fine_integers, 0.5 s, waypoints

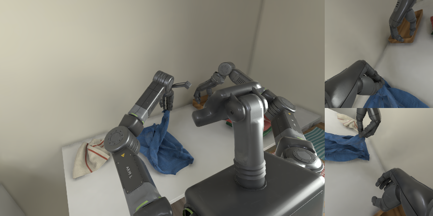R 648 -308 157, -1 0 -100, 73 69 0, 28, tips 15 25 124, 21 69 125, 4 68 125, -12 69 122, -27 71 109. L 641 -89 187, 1 0 -100, -84 55 0, 0, tips 13 -45 123, 22 -47 125, 4 -53 127, -13 -47 122, -27 -49 110. Base. Camera -71 296 675, 77 -37 -51, -46 -89 -5
64796,-30765,15698,-12407,-28791,8,2818,1517,2534,12433,2105,6862,12534,400,6843,12545,-1247,6886,12179,-2748,7061,10884,64100,-8855,18651,-14877,27590,25,0,1279,-4497,12349,2162,-4712,12463,385,-5304,12669,-1272,-4697,12199,-2729,-4939,10963,0,0,0

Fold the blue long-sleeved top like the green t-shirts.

64125,-31676,15985,-12469,-28769,17,2828,1511,2523,12459,2101,6940,12536,389,6819,12526,-1254,6870,12184,-2761,6988,10904,64509,-10242,18133,-14873,27591,26,0,1987,-7836,10428,1833,-2840,11503,479,-4025,12021,-1272,-4691,12199,-2714,-4978,10961,-83,1,-1
